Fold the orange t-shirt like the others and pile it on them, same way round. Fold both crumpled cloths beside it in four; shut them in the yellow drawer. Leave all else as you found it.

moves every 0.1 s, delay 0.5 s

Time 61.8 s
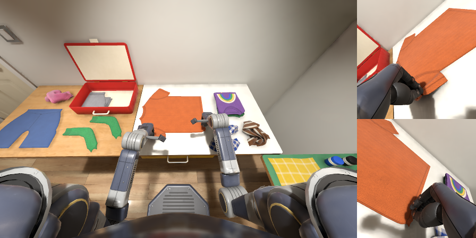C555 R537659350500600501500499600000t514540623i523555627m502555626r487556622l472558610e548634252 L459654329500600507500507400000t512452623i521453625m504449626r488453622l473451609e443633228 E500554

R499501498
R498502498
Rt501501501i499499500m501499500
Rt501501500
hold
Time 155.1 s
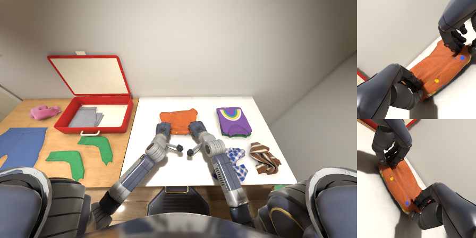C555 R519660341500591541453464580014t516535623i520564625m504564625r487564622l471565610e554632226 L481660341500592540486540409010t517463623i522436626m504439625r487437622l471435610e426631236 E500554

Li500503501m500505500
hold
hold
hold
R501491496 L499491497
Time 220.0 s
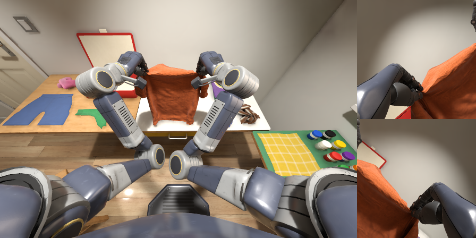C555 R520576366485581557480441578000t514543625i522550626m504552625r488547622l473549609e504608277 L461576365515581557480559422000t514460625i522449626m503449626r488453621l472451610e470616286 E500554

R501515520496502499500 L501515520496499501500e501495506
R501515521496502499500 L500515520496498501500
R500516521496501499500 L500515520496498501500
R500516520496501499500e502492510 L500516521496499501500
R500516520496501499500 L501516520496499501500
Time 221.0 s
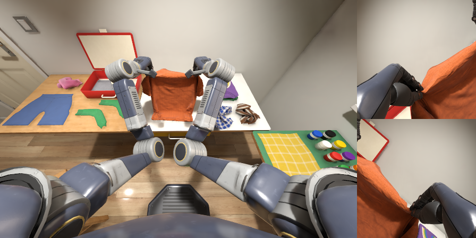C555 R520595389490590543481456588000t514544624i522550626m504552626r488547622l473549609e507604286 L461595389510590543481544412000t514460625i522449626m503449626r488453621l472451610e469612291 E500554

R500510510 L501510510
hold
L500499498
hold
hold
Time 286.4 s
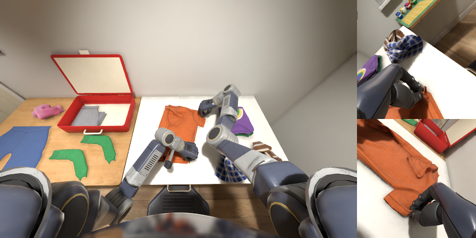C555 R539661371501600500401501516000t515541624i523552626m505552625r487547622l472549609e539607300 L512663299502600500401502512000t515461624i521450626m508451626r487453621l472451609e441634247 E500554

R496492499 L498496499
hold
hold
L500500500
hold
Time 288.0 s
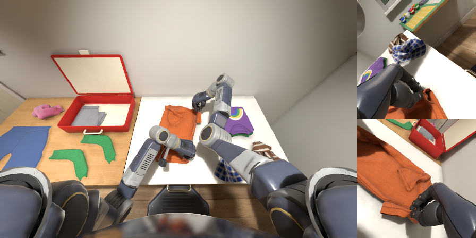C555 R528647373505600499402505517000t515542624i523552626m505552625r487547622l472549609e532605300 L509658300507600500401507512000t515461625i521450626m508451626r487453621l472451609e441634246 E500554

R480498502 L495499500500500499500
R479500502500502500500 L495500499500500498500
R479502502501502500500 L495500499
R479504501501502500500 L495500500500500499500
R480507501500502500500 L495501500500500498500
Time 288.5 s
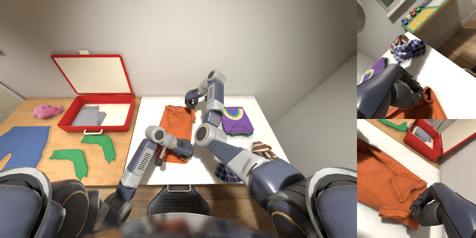C555 R516643374506600498402507520000t515542624i523552626m505552625r487547622l472549609e527603300 L506658300509600499401510512000t515461625i521450626m508451626r487453621l472451609e442634244 E500554

R479509502500502500500 L495502500
R480510502501503500500 L495501500500500498500
R482510502 L495501500
R483511501500502500500 L495502499499500499500
R485511501500503500500 L496503499499500499500
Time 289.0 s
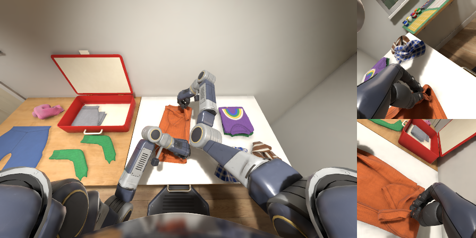C555 R505645376507600498403507523000t515542624i523552626m505552625r487547622l472549609e522601299 L503658300512599499401512512000t515461625i521450626m508451626r487453621l472451609e442634242 E500554

R486512501500503500500 L495504500500500499500
R487512501500503500500 L495504500
R488513501501503500500 L495505499500500499500
R489514500501503500500 L495506499
R491514499500503501500 L495505499
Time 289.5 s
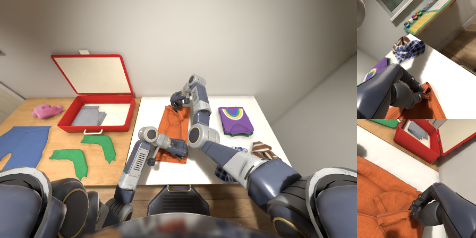C555 R495651377507600498404507528000t515542624i523552626m505552625r487547622l472549609e520600298 L501659301515599498402516512000t515461625i521450626m508451626r487453621l472451609e443634240 E500554

R495508499 L497503500
R499502500
R500499500501500500500
R501499499
hold
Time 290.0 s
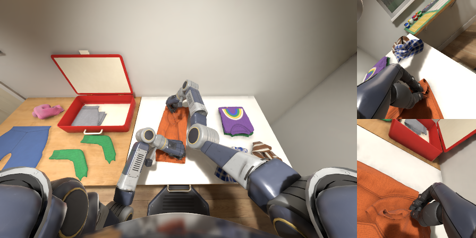C555 R488659378507600498406507533000t515542624i523552626m505552625r487547622l472549609e519600298 L498662301517599498402517512000t515461625i521450625m508451626r487453621l472451609e444634238 E500554

hold
hold
hold
hold
hold
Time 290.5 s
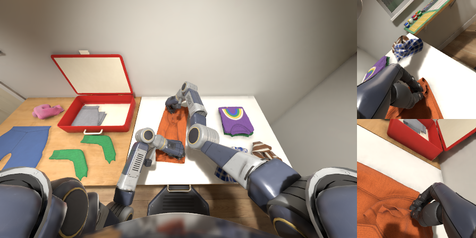C555 R487660378506600498406507534000t515542624i523552626m505552625r487547622l472549609e519600298 L497662301517599498402517512000t515461625i521450625m508451626r487453621l472451609e444634238 E500554

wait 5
Rt505533482i496480491m500491495r500502500l500502500 Lt505465482i497520490m497510495r500499501l500499501
R500500499t502516492i498494496m500500498r500508500l499507501 Lt502481492i499506497m496499498r500491501l498492501
Rt501493499i499510499m500512500r499517501l499518501 L500500499t500504499i500489500m497487500r500486501l499483501
Rt500483501i499516501m500512500r500519500l499519500 Lt500514500i500482500m499486500r500484500l500480500
Rt501479501i498517499m500516500 Lt501518500i499481499m499485499r501490499l501487500
Rt500485501i499511499m500509500r501508499l501508499 Lt500514501i499487500m499489500r500491499l501493499
Rt500495500i499503499m500505500 Lt500505500i499496500m499494500r500494500l501497499
hold
Ri500499501m500499501 Lt500499500
Lt500499500
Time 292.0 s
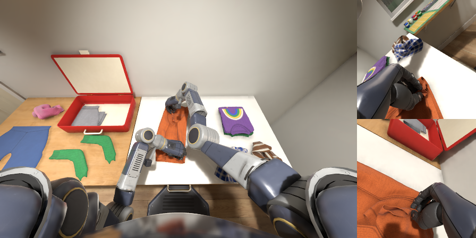C555 R487660378506600498406507534008t515538623i522560625m504561625r487561623l471564610e519600298 L497662301517599498402517512007t515463623i521442625m505441625r487440622l471436610e444634238 E500554

R500500499
R500501499 L500499499
hold
L499499499
R500500499
hold
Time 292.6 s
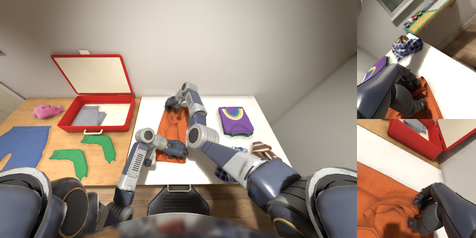C555 R487660378506600498406507534030t515524624i521569626m504569626r488569622l472572609e519600298 L497662301517599498402517512030t515476624i521431625m504431625r487431622l473429609e444634238 E500554

L499500499
R500499499
R499500498
L500499499
R499499499 L499499499
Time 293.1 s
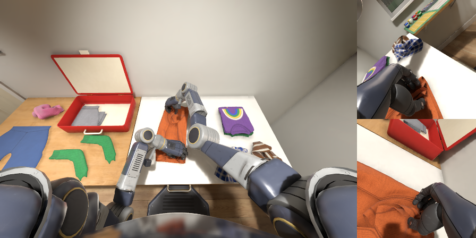C555 R487661378506600498406507534030t515524624i521569626m504569626r488569622l472572609e520600298 L497662301517599498402517512030t515476624i521431625m504431625r487431622l473429609e444634238 E500554

R498499499 L498499500
R497499499 L498499500
R495499499 L497499499
R494499499 L496499499
R493499499 L496499500
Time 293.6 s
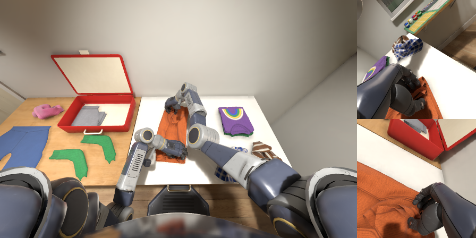C555 R486661378506600498406507534030t515524624i521569626m504569626r488569622l472572609e519600298 L496662301517599498402517512030t515476624i521431625m504431625r487431622l473429609e444634237 E500554

R493499500 L495499500
R492499500 L494499500
R492499499 L495499500
R492499499 L495499500
R493499499500500500500 L494498500
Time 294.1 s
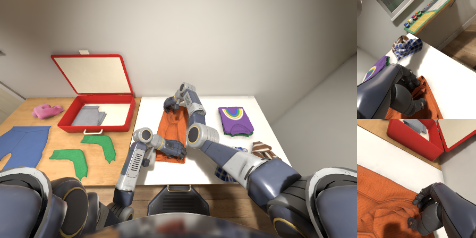C555 R484661378506600498406507534030t515524624i521569626m504568626r488569622l472572609e519599299 L495662301517599498402517512030t515476624i521431625m504431625r487431622l473429609e444634237 E500554

R494499499 L495498500
R495498498 L495497499
R495495499 L495495499
R495490498 L496491499
R496486498 L495488500
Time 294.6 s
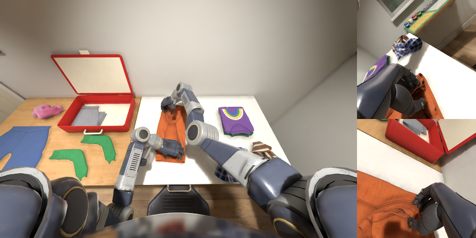C555 R479661379506600498406507534030t515524624i521569626m504568626r488569622l472572609e518597300 L492662301517599498402517512030t515476624i521431625m504431625r487431622l473429609e445634237 E500554

R497484497 L494486500
R498484498 L494486500
R500486498500501500500 L494487500500498500500
R502487498500504501500 L493489500500494500500
R506488498501506501500 L492490501500491501500
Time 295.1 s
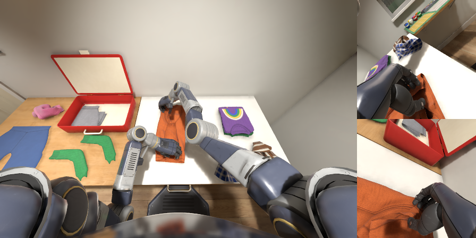C555 R476659379506600498406507534030t515524624i521569626m504568626r488569622l472572609e517595300 L489659302517599498402517512030t515476624i521431625m504431625r487431622l473429609e445634237 E500554

R509489497501506501500e493508490 L491490502499489502500
R512490497501506502500 L490491504499489501500
R516490497501506502500 L489491505500489501500
R520490497501507501500 L488491506500489502500
R523491496501507501500 L487491507500490502500
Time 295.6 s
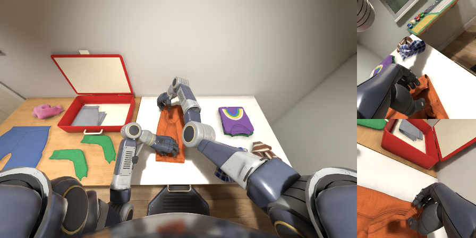C555 R475652378506600498407506537030t515524624i521569626m504568626r488569622l472572609e515596298 L485652302517599499402517508030t515476624i521431625m504431625r487431622l473429609e445634238 E500554

R525491496501506502500 L486491508500490501500
R529491496501506502500 L485492509500489501500
R532492496500506501500 L484492510500489502500
R535492495500506501500 L483492510500490502500
R538492495501506501500e506506497 L483493511500490501500
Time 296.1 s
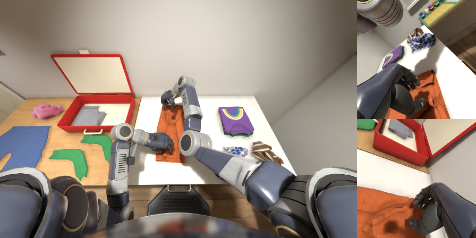C555 R483646377503600499412503548030t515524624i521569626m504568626r488569622l472572609e513602292 L479647305515599501402515487030t515476624i521431625m504431625r487431622l473429609e446634237 E500554

R541492494501506501500e506505498 L482493512500489501500
R543493494501506502500 L480493513499489501500
R546494495501506502500 L479493514499490502500
R549494495500507501500 L479494515500490502500
R551494494500507501500 L478495515500489502500
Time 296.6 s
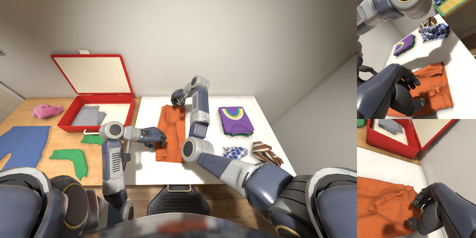C555 R499641375500600501419499558030t515524624i521569626m504568626r488569622l472572609e515608289 L470643311512599503406512468030t515476624i521431625m504431625r487431622l473429609e445634239 E500554

R542496494501505501500 L482495512500491501500
R521498497 L491497505
R505499499 L498499500
hold
hold
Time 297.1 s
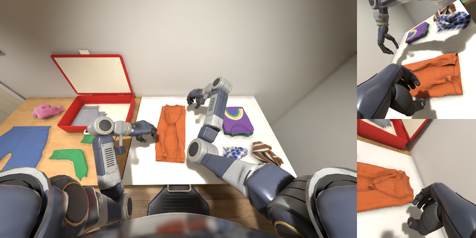C555 R523638373497600503426496567030t515524624i521569626m504568626r488569622l472572609e521611289 L459639319509600504414510449030t515476624i521431625m504431625r487431622l473429609e442634245 E500554

R490502507500503500500t500501500l500499500e493495502 L507502522500496501500t500498500i500501500
R481505514500505500500 L513504544500492501500t500494499i500503500m500502500e483496527
R478506517499506500500 L515505551499491500500t500498500i500501500m500501500
R479507515499506499500i500499500 L513506550500491500500t500501500
R480506514500506499500 L514505547500491501500
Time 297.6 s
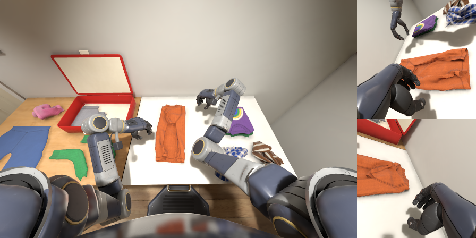C555 R534637372496600504429495571030t515524624i521569626m504568626r488569622l472572609e525612290 L454638322508600505418509443030t515476624i521431625m504431625r487431622l473429609e441634248 E500554

R482506512501506500500 L513505543500490501500
R483507511501506500500 L512506540501490501500
R484508511500506500500 L511507538501491501500
R486508510500506500500 L510508535500491500500
R486508508500505500500 L509508532500491500500
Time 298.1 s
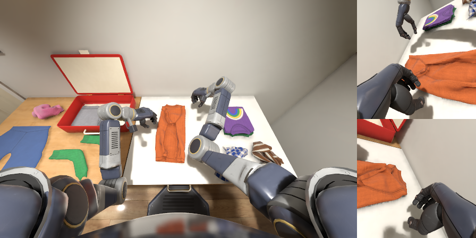C555 R525640378497600503436496576029t515525624i521569626m504568626r488569622l472571610e521610290 L459641342506600504426507433025t515473624i521432625m504432625r487431622l473429609e435632260 E500554

R487509507500504499500 L508508529500493501500
R488509506500503499500 L508508526500495501500
R490510505500503500500 L507509524500496501500
R490510505499502500500 L507510523499496501500
R490511505499502500500 L506511522499496501500
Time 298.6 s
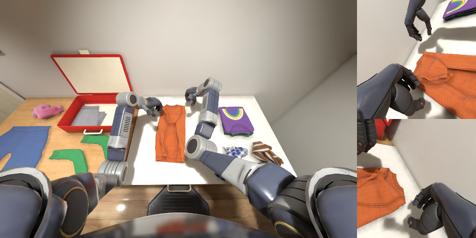C555 R516644385498600503445496583028t515525624i521568626m504568626r488569622l472571610e518608290 L465644364504600504439505421027t515475624i521432625m504432625r487431622l473429609e434626274 E500554

R491511505500502500500 L505511520500496501500
R492511504500502499500 L505512518500496500500
R493511503500503499500 L504512516499497500500
R494512502499503500500 L503512513499497501500
R495512501499502500500 L503511510500496501500
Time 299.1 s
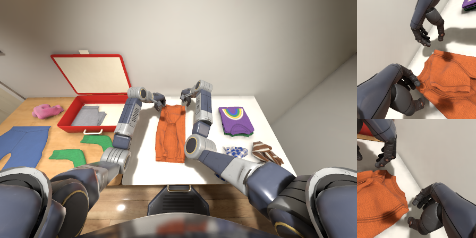C555 R509650389499600502450498586028t515525624i521568626m504568626r488569622l472571610e517607291 L469650379502600502447503415027t515475624i521432625m504432625r487431622l473429609e436621285 E500554

R497507500 L502507505
hold
L500499499
hold
L501500499
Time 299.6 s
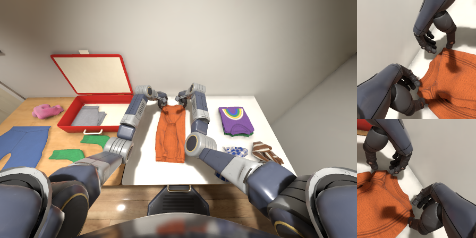C555 R505657392500600500454500589028t515525624i521568626m504568626r488569622l472571610e518606292 L471657389500600500453500412027t515475624i521432625m504432625r487431622l473429609e439615293 E500554

R501503499 L501503500
R502506499 L501506500
R502507499 L501506500
R501506499 L502506500
R501506498 L501505500
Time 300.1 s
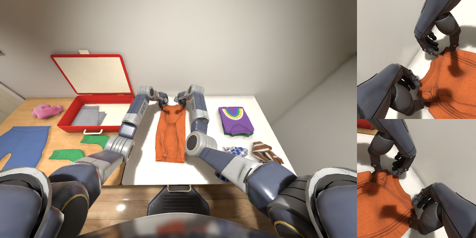C555 R504659392500600500455500589028t515525624i521568626m504568626r488569622l472571610e518605293 L471659391500600500455500411027t515475624i521432625m504432625r487431622l473429609e439614293 E500554

R501505498 L501504500
R501504499 L500504499
R500503499 L500503499
R500502499 L500503499
R500502499 L501502499
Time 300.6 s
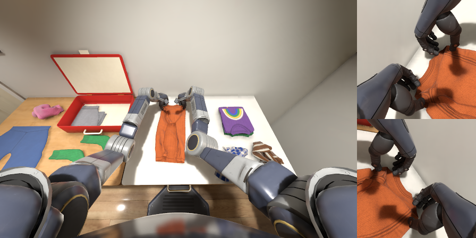C555 R504662392500600500455500589028t515525624i521568626m504568626r488569622l472571610e519606293 L472662392500600500455500411027t515475624i521432625m504432625r487431622l473429609e440614294 E500554

R501502499
L500502498
R501502499 L500502499t500500501i501500500
hold
hold
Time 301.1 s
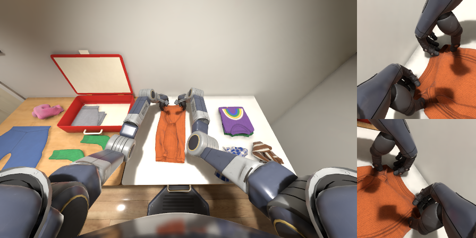C555 R504664392500600500455500589028t515525624i521568626m504568626r488569622l472571610e519606293 L472664392500600500455500411027t515475624i521432625m504432625r487431622l473429609e440614294 E500554

Rt499500501 Li500499500
Rt499503501i500495500m500495500r500496500l500495500 Lt500495500i500504500m500504500r500505500l500504500
R501502498t500504500i500494499m500494499r500495500 L500502498t500493499m500505500l500505500
Rt500506500i500494500m500494500l500495500 L500502497i500505500r500506500
R501503497t500507500i500494500m500494500r500495500l500494500 Lt500494499i500505500m500505500r500506500l500505500
Rm500495500r500495500l500494500 L499502498i500505500m500505500r500506500l500504500
R501503497t499507499i500494499m500494499r500495500l500494500 L499502498i500505500m500505500r500506500l500504500
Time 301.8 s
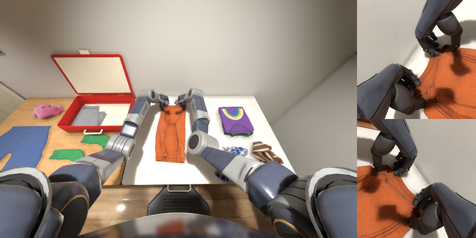C555 R504664393500600500455500589028t515525624i521568626m504568626r488569622l472571610e520606294 L472665392500600500455500411027t515475625i521432625m504432625r487431622l473429609e440614295 E500554

R501503497t499508499i500494500m500494500r500495500l500494500 L499502497t500497500i500506500m500505500r500506500l500504500
R501503497t499508499i500494500m500494500r500495500l500494500 Lt500497500i500506500m500505500r500506500l500504500
Rt500507499i500495500m500494499r500495500l500494500 L499502497t500496500i500506500m500505500r500506500l500504500
R501503497t500501499i500493499m500493499r500495500l500494500 L499502497t500496500i499507499m500505500r500506500l500504500
Ri500494499m500493499r500495500l500494500 Lt500496500i499508499m500506500r500506500l500504500
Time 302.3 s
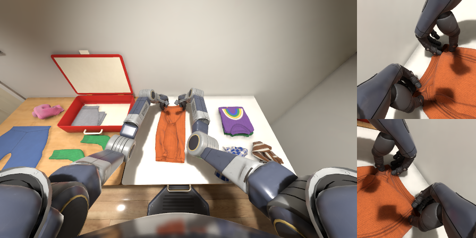C555 R504664392500600500455500589016t516529625i521560626m504561626r488562622l472562610e520606293 L472665392500600500455500411014t515468624i521438626m504439625r487440622l473436609e440614294 E500554

R501503498i500494498m500494499r500495500 Lt500495500i500507499m500506500l500504500
Rt500502500i500499500m500498499r500494500 Lt500494500i500507498m500506499l500504500
Rt501516495i499493497m500495497 Ll500504500
Rt503529488i498486494m501492495 Lt501483494i498511496m501506497l500506500
Rt504538481i498480490m501489494 Lt503469486i497518492m502511494
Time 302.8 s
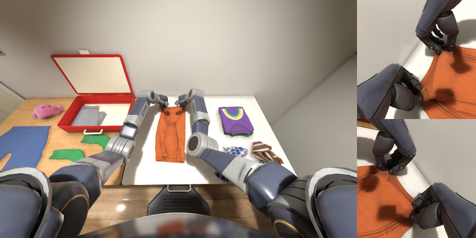C555 R505664391500600500455500589004t515535625i521552626m504554626r488554622l472553610e519607292 L471664391500600501455501411004t515464624i521445626m504446626r487448622l473442609e440615293 E500554

Lt505459478i497524488m502514492
Rm501489495
Rt505534482i496478489
hold
Li497523488
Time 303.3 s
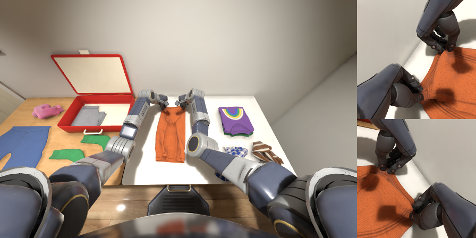C555 R505664391500600500455500589000t516536624i522549625m504551625r488547622l472549610e519607292 L471664391500600501455501411000t515464626i521449626m503449627r487453622l472448609e440615293 E500554

Rm501489494
R501500497t506534481e497498500 L499500497
R501494495 L499495495
R501489493t506535482m503489495 L499490493
R501487493i497477488 L499486493m502513493
R500486493 L500485493
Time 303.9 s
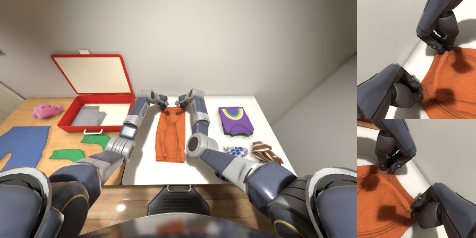C555 R505664391500600500455500589000t514540623i522550626m504550625r488547622l472549610e519607292 L471664391500600501455501411000t515463625i521450626m503450626r487453622l473451609e440615293 E500554

R500486493m501489494 L500486493
R500487493 L500487494
R500487494 L499487494
R501487494t505534481 L500486494
R500487494 L500486494
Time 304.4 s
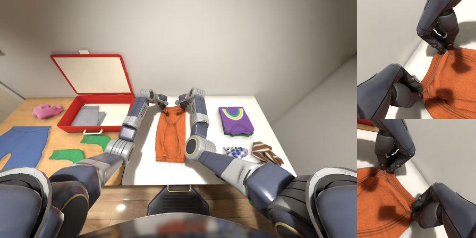C555 R505661389500600500454500589000t514541623i522550626m504549626r488547622l472549610e517608289 L471661389500600500455500411000t515460625i521449626m503452625r487453622l473451609e439616291 E500554

R500489495 L500489495
R501494497 L500494497
hold
hold
hold
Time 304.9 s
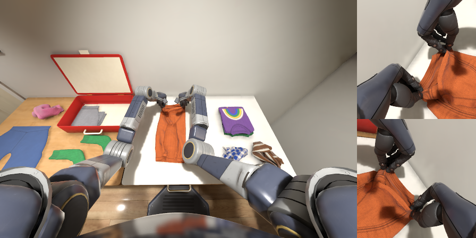C555 R505654386500600500455500589000t515541624i522551626m508550626r488547622l472549610e515609287 L471654386500600500455500411000t515460625i521449626m504452625r487453622l473451609e438618289 E500554

hold
R500489490501500500500 L500490490501500500500
R499480481503500500500 L499480481502500500500
R498477477503500500500 L498477477503500500500
R499479477503500500500e493507484 L498479478503500500500
R499482478503500500500 L499482479502500500500
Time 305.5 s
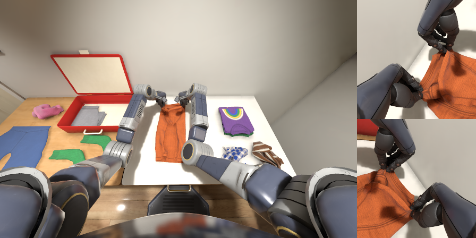C555 R505651385500600500455500589000t515541624i522551626m508550626r488547622l472549610e514609286 L470651385500600500455500411000t515460625i521449626m504452625r487453622l473451609e438618289 E500554

R500486478502500500500 L499485479502500500500
R500488478502500500500 L499488478502500500500
R500491477502500500500 L499491477503500500500
R500495477503500500500 L499494477503500500500
R500497477503500500500 L500497477503500501500
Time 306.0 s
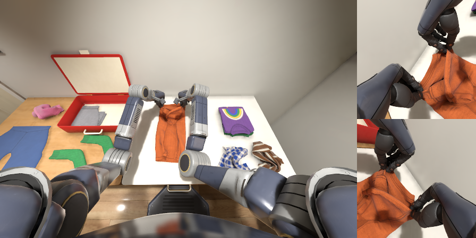C555 R504641376500600505455495589000t515541624i522551626m508550626r488547622l472549610e512613279 L469641376500600505455505411000t515460625i522449626m504452625r487453622l473451609e437622283 E500554

R500498476503500500500 L500498477503500501500
R500498476503500500500 L500499476503501500500
R500499476503500500500e509510478 L500499476503501500500
R500499476503500500500 L501498476503500500500
R500499476503500500500 L501498476503500500500
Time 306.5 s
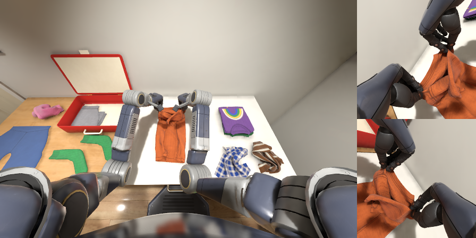C555 R504636364500599511455490589000t515541624i522551626m508550626r488547622l472549610e512619268 L469636364500599510455510411000t515460625i522449626m504452625r487453622l473451609e437627274 E500554

R501499475503500500500 L500499476503500500500
R500500475503500500500 L500499476503500500500
R500500476503500500500 L500500476503500500500
R500502476503500500500 L501502476503500500500
R501504475504500500500 L501504475504500500500
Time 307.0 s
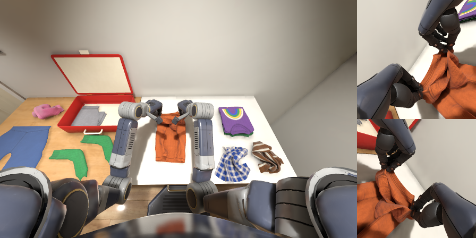C555 R504636351500599517455485588000t515541624i522551626m508550626r488547622l472549610e518626255 L469636352500599517455515412000t515460625i522449626m504452625r487453622l473451609e439632261 E500554

R501508474504500500500 L500507475504500500500
R500510474504500500500 L500510475504500500500
R500512475505500500500 L500513475504500500500
R500514476505500500500 L500515476505500501500
R500515477504500500500e554488503 L500515477505500500500e516484455
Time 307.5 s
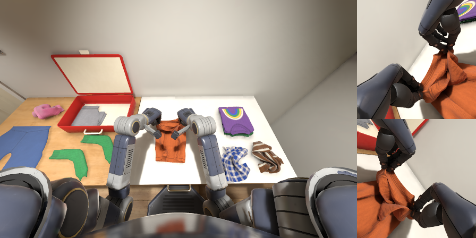C555 R503636338500597523455479587000t515541624i522550626m508550626r488547622l472549610e533632244 L469636339500597523455521413000t515460625i522449626m504452625r487453622l473451609e443634245 E500554

R500515478504500500500 L500515478504500500500e515482459
R499515480504500500500 L500514480504500500500
R499515481504500501500 L500514481504500500500
R500515482503500500500 L499515482504500500500
R500515483503500500500 L499516483504500500500
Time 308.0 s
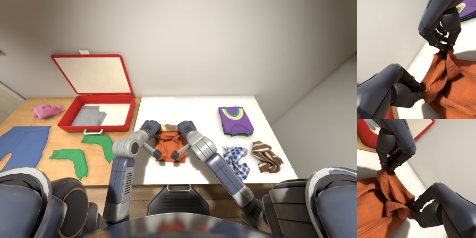C555 R503643326500595532455472585000t515541624i522550626m508549626r488547622l472549610e566632239 L468643326500595531454528415000t515460625i522449626m504452625r487453622l473451609e449630221 E500554

R500516485504500500500 L500517485504500500500
R500516486504500500500 L500516487504500500500
R499510491 L499510491
hold
hold
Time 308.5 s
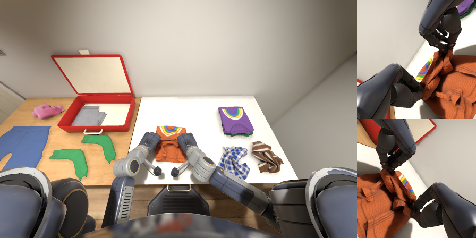C555 R503651316500592538454466582000t515541624i522550626m508549626r488547622l472549610e584626240 L468651316500592538455534418000t515460625i522449626m504452625r487453622l473451609e454620201 E500554

hold
hold
hold
R500500500
hold
